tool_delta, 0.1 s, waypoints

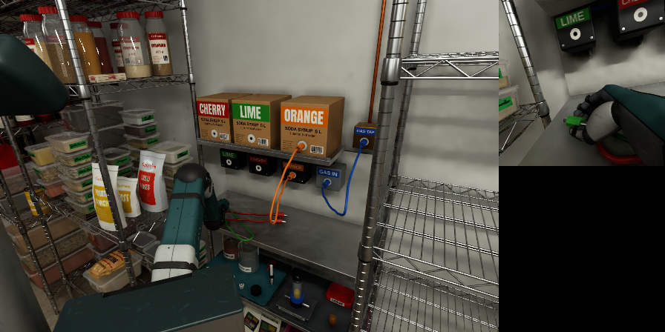R -195 668 1152, -49 52 70, 72 -22 66, 15, tips 16 32 124, 24 63 126, 7 62 125. Base. Camera 1513, -2 37 93, 100 4 0

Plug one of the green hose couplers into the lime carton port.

R498499501500500500485t501517494i499491497m499492497 B500500500
